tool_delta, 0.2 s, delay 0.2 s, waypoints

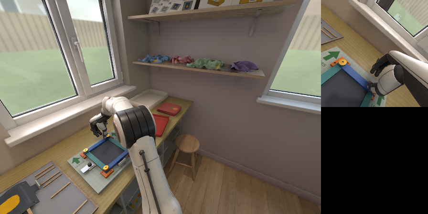R -407 585 651, 0 100 0, -90 0 43, 34, tips 23 37 178, 34 92 178, 9 92 178, -14 57 94, -30 56 84. Base. Camera 1452, 0 49 87, 100 0 0

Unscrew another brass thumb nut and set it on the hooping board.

R485476482500500500497t496503499i500500500m500500500r500500500l499500499 B500500500
